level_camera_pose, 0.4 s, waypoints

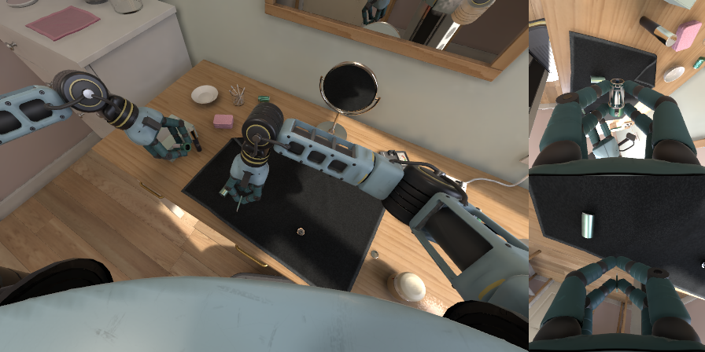R -56 511 239, -25 95 -18, 94 19 -27, 0, tips 19 -7 131, 19 6 130, -19 8 131, -19 -8 131. L -219 447 344, 47 88 12, 23 -26 94, 14, tips 19 15 130, 19 -15 130, -19 -17 130, -19 16 130. Base. Head 6 60. Camera 617, 0 87 49, 100 0 0
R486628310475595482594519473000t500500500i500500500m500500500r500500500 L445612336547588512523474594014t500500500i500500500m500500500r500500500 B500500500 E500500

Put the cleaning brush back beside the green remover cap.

R480635309484595473586500449000t500502499i500497499m500495499r500505499 L433611340540590514470498595000t500485494i500527486m500529485r500468480
